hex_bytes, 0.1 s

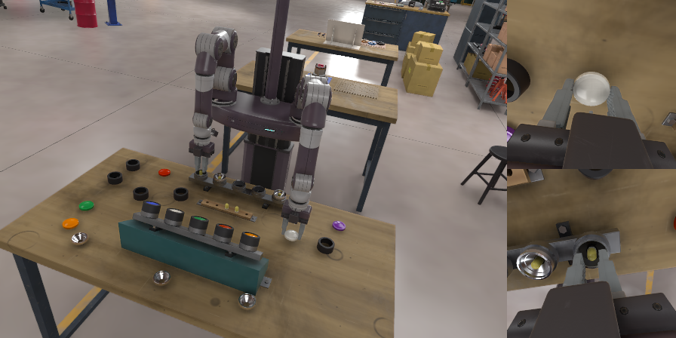R -141 822 1293, 0 100 0, -94 0 33, 22. L 227 866 977, 0 100 -1, -94 0 34, 50. Base. Camera 1752, 5 53 85, 100 -10 0

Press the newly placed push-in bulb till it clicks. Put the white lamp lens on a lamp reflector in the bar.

800800800800800800FFF7B28E87D280080080092D800800800
